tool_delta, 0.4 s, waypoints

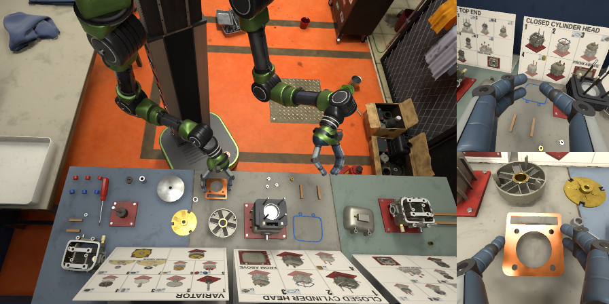R -2 1048 303, -2 68 -73, -99 -9 -6, 83, tips 0 -50 145, 12 49 147, -12 52 146. L 378 819 302, 11 41 -90, -99 1 -12, 18, tips 0 18 146, 12 -17 147, -12 -17 146. Base. Camera 1080, 4 91 41, 100 -4 0

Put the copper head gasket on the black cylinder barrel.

R504500497500500500498t500502500i500500500m500498500 L500500500500500500499t500500500i500500500m500500500 B500500500
